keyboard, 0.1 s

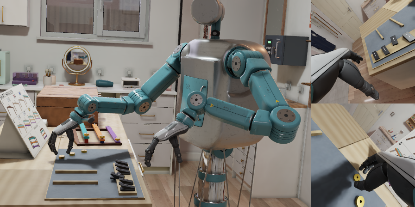R -364 488 1729, 0 100 0, -95 0 -32, 35, tips 15 22 125, 24 71 125, 6 72 125. L 49 404 1374, 0 100 0, 91 0 41, 96, tips 15 12 123, 21 -106 124, 4 -106 125. Base. Camera 530, 1 15 99, 100 -5 0

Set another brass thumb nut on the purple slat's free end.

R> f5
